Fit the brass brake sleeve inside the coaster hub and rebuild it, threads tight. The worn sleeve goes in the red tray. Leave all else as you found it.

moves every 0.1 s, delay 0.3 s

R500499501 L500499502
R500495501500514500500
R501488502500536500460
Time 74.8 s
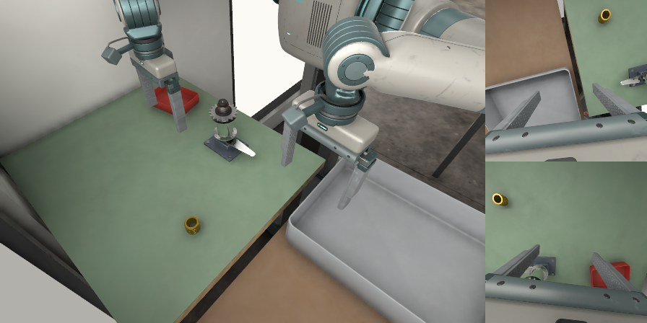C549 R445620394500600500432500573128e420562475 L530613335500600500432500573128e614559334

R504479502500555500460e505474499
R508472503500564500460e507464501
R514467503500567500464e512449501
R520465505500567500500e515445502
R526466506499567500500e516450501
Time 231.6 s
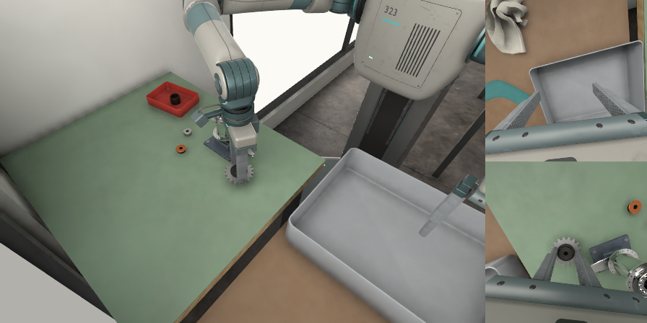C549 R492643368500600500470500595043e469566450 L586613297500600500432500573128e670559295

R500500502500500500490
R500500502499500500490
R500500502499500500490
hold
hold
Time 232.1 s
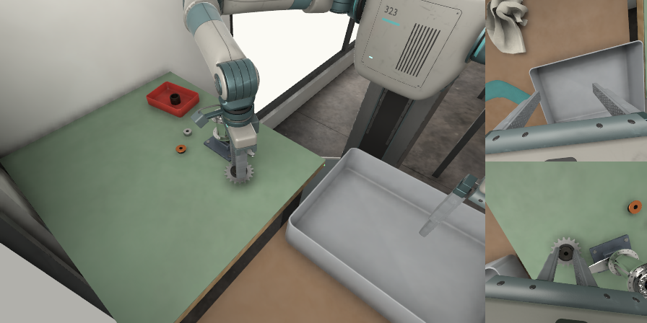C549 R492643368500600500470500595033e469566450 L586613297500600500432500573128e670559295

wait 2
R500487502
R500471502
R499449504500500500500
R498433508e503464507
R496426515e503459512
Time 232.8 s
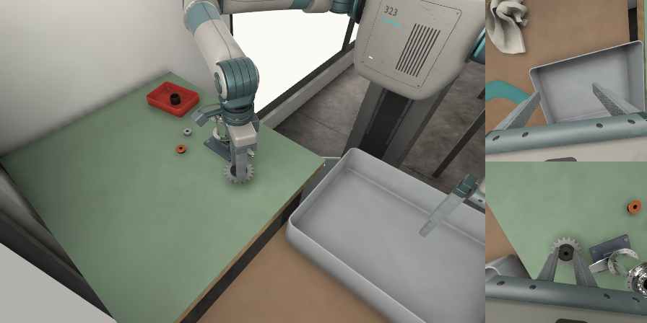C549 R492642369500600500470500595033e469566451 L586613297500600500432500573128e670559295

R494425522
R491429531
R488434539
R485443549
R483454555
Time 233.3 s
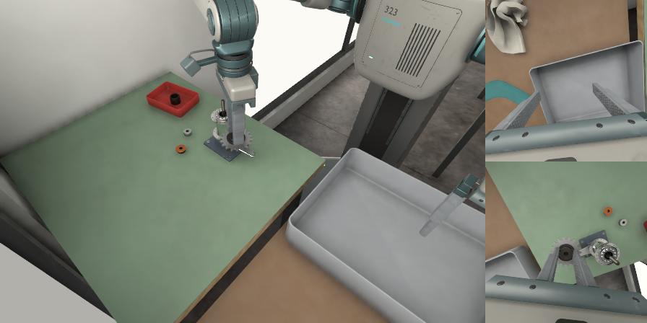C549 R490614374500600500470500595033e470551456 L586613297500600500432500573128e670558295

R483475555e495493550
R485495548e495501544
R490513533
R495521518
R499517507
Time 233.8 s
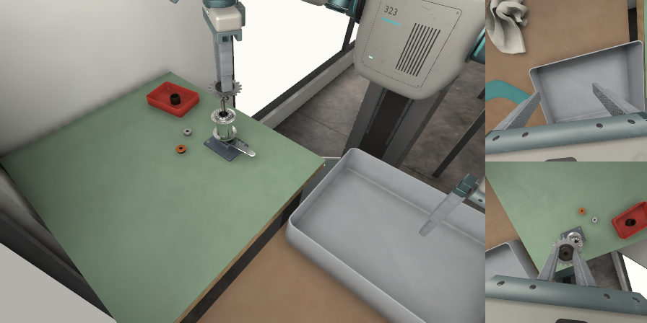C549 R484594394500600499470501595033e468542475 L586613297500600500432500573128e670558295

R501509502
R501501501
hold
hold
R500502501
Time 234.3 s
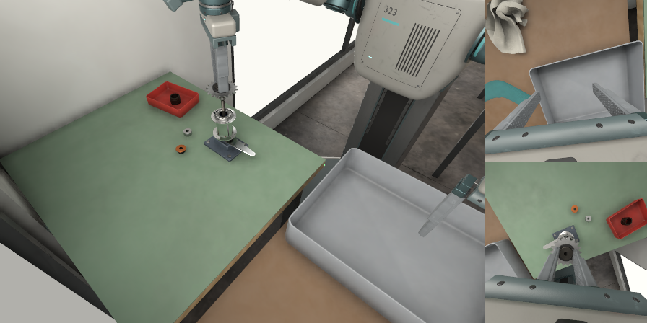C549 R481600400500600500470500595033e466545483 L585613297500600500432500573128e670559295

R501505501
R501505501
hold
hold
R501499501
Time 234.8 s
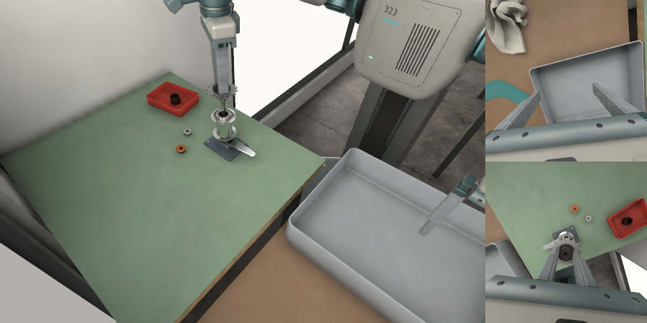C549 R481601400500600500470500595033e466546483 L586613297500600500432500573128e670559295

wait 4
R501499501
hold
hold
R501510501
R501520501
R501523501
R500516501
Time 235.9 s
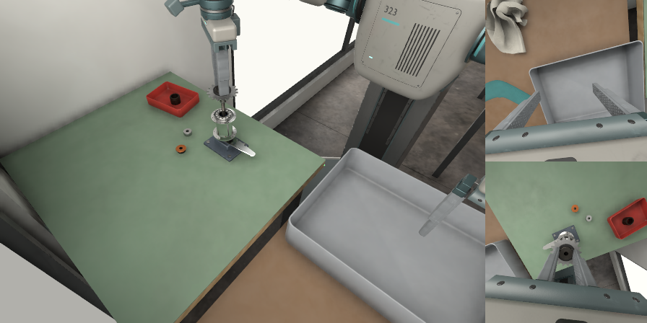C549 R482603400500600500470500595033e466546483 L586613297500600500432500573128e670559295

R500507501
R501502501
hold
hold
hold
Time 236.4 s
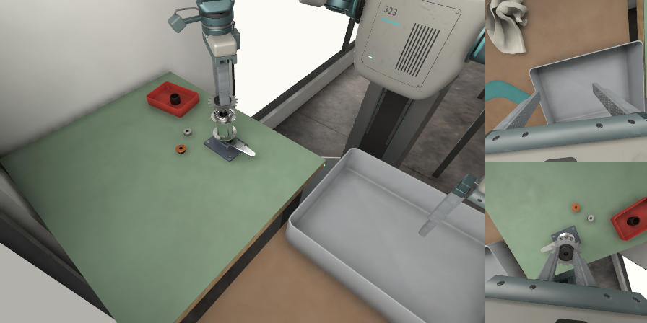C549 R482610400500600500470500595033e465550483 L586613297500600500432500573128e670559295

R501508501
R501516501
R501519501
R500514501
R501507501
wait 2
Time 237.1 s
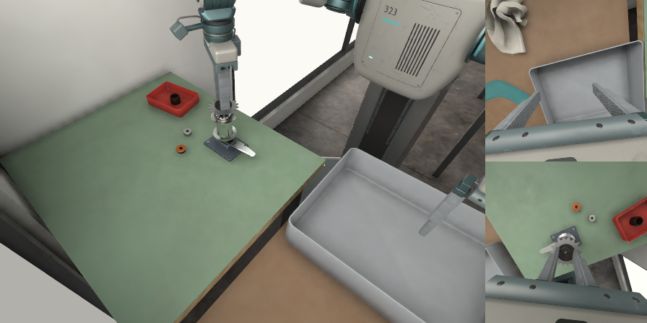C549 R482615400499600500470500595034e465553483 L586613297500600500432500573128e670559295

hold
R500499502
hold
R500502502
R500505501
R500505501
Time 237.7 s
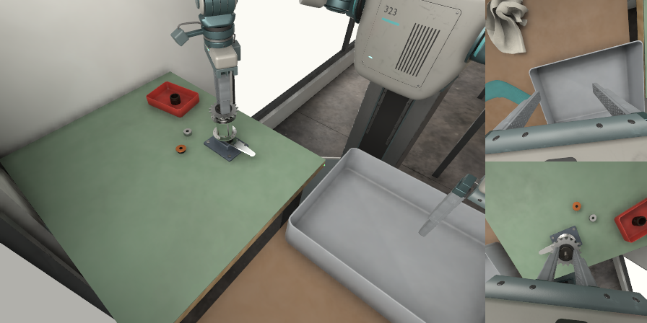C549 R482617400500600500470500595033e464554483 L586613297500600500432500573128e670559295

hold
hold
R500501501
R500498501e501496499
R500497501
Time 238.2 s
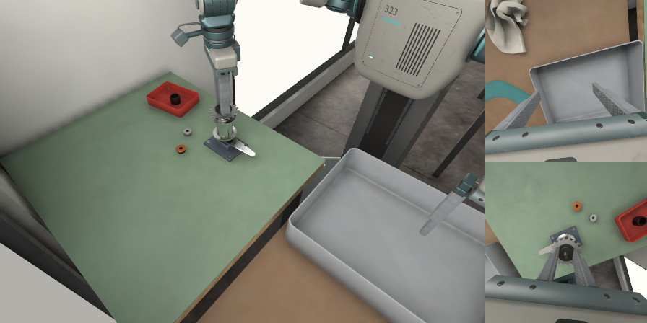C549 R482617400500600500470500595033e464555484 L586613297500600500432500573128e670558295

R500498501
R500499501
R500501501
hold
hold
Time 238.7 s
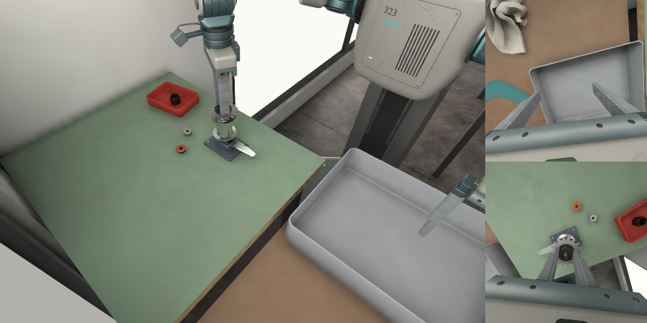C549 R481617400500600500470500595033e465554484 L585613297500600500432500573128e670559295

hold
R501500502
R501502502
hold
R500500501
hold
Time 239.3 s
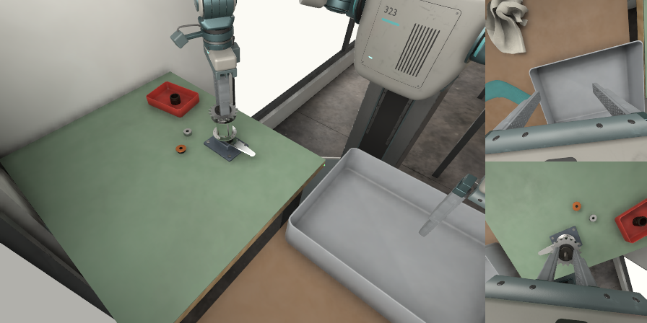C549 R481618400500600500470500595033e464554484 L586613297500600500432500573128e670559295

hold
R500500501500500500515
hold
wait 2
R501493501
R501480501
